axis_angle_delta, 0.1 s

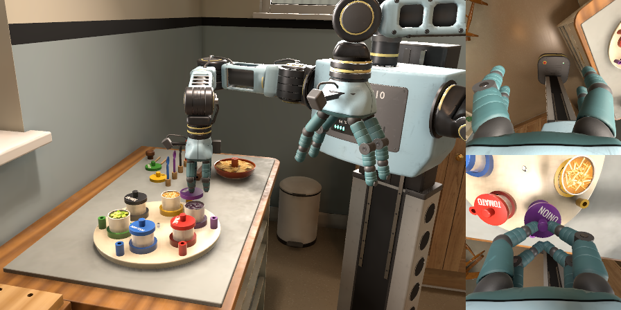R 360 -291 135, 0 -1 -100, -68 -73 1, 9, tips 18 -13 130, 19 12 131, -19 5 130, -19 -5 130. L 411 140 334, 0 0 -100, 0 -100 0, 112, tips 19 66 131, 19 -66 131, -19 -66 131, -19 66 131. Base. Camera 964 482 561, -64 -69 -33, -74 67 2

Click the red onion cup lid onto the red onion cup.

right position: -0.1 0.9 -1.6; rotation: 0.22 0.03 0.97 1.8; gripper: 0.0; thumb: 0.0 2.0 -0.9; index: 0.0 -3.0 -1.8; middle: 0.0 -2.6 -1.8; ring: 0.0 2.6 -1.8
left position: 0.0 0.0 0.0; rotation: -0.35 -0.93 -0.09 0.1
base: 0.0 0.0 0.0
